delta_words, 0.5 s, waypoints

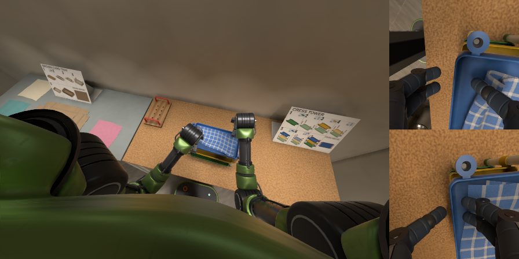R 248 728 359, 1 100 -6, -29 -5 -95, 20, tips 0 -19 145, 12 18 147, -12 18 147. L 4 728 267, -1 99 -15, 29 15 94, 41, tips 0 32 145, 12 -26 146, -12 -26 146. Base. Camera 975, 0 89 46, 100 0 0

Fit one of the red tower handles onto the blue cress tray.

R right 7 up 30 near 3 cw 1 open 1t500500500i500500500m500500500 L left 1 up 17 tipaway 0 close 3t500496500i500500500m500500500 B500500500
